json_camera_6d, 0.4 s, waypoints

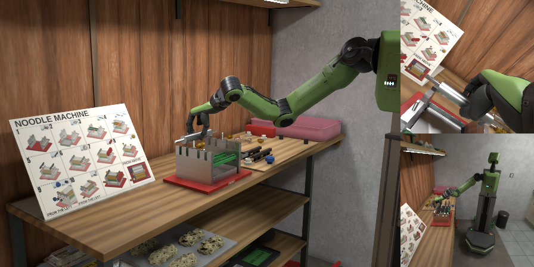R -12 4 1418, -14 93 33, -77 -31 56, 25, tips 15 27 124, 24 67 125, 7 66 126, -11 43 56. Base. Camera 469, 0 -98 -22
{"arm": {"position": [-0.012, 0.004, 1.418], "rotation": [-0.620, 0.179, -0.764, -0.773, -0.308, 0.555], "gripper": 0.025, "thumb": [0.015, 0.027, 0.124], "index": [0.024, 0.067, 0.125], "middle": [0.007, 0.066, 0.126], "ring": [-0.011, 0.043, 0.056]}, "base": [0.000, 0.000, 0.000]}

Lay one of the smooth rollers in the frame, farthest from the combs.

{"arm": {"position": [-0.011, 0.012, 1.418], "rotation": [-0.620, 0.177, -0.765, -0.775, -0.296, 0.559], "gripper": 0.010, "thumb": [0.016, 0.046, 0.119], "index": [0.023, 0.058, 0.123], "middle": [0.006, 0.057, 0.123], "ring": [-0.011, 0.044, 0.056]}, "base": [0.000, 0.000, 0.000]}
